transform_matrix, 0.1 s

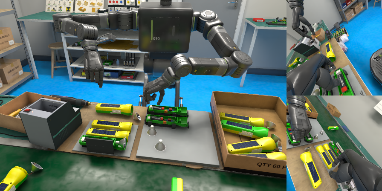R 461 -267 914, 0 1 -100, 90 43 0, 5, tips 15 33 125, 16 61 126, 7 44 74, -10 40 66, -21 39 60. L 434 -33 820, -5 -1 -100, 2 100 -1, 19, tips 15 -23 125, 15 -70 125, 7 -43 74, -10 -41 66, -21 -39 60. Camera 1252 2 1322, -86 -9 -50, -10 99 1
right matrix: -0.428 0.904 0.000 0.461 0.904 0.427 0.005 -0.267 0.004 0.003 -1.000 0.914; gripper: 0.005; thumb: 0.015 0.033 0.125; index: 0.016 0.061 0.126; middle: 0.007 0.044 0.074; ring: -0.010 0.040 0.066; little: -0.021 0.039 0.060
left matrix: -0.999 0.025 -0.045 0.434 0.025 1.000 -0.009 -0.033 0.045 -0.010 -0.999 0.820; gripper: 0.019; thumb: 0.015 -0.023 0.125; index: 0.015 -0.070 0.125; middle: 0.007 -0.043 0.074; ring: -0.010 -0.041 0.066; little: -0.021 -0.039 0.060

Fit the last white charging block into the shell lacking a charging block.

right matrix: -0.427 0.904 0.001 0.461 0.904 0.427 0.004 -0.267 0.004 0.002 -1.000 0.914; gripper: 0.004
left matrix: -0.996 -0.087 0.013 0.434 -0.087 0.996 -0.008 -0.034 -0.012 -0.009 -1.000 0.822; gripper: 0.010; thumb: 0.015 -0.028 0.124; index: 0.016 -0.066 0.125; little: -0.021 -0.039 0.059
